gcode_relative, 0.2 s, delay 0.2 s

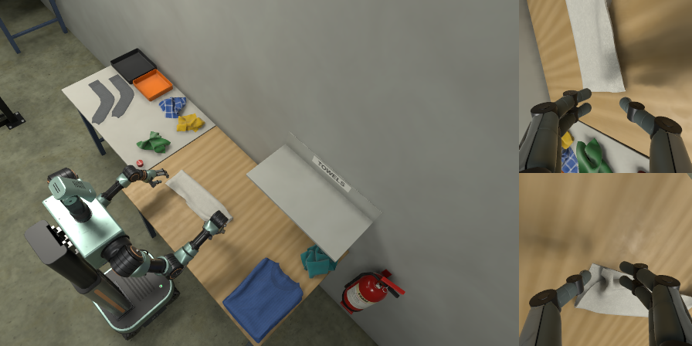R 509 -238 89, 0 21 -98, -50 85 18, 40, tips 0 -29 146, 12 28 147, -12 27 147. L 501 201 81, 62 -14 -77, -75 16 -64, 40, tips 0 29 146, 12 -28 147, -12 -28 147. Base. Camera 61 -795 1944, 41 30 -86, 71 -69 10

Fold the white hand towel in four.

T1 G91 G1 X6.9 Y10.0 Z-1.1 A-1.2 B0.7 C-5.3 S9.6
T1 M100 (thumb) 0.0 4.1 -2.9
T1 M100 (index) 0.0 -1.3 -1.0
T1 M100 (middle) 0.0 -1.5 -2.8
T2 G91 G1 X0.0 Y0.0 Z0.0 A0.0 B0.0 C0.0 S39.9
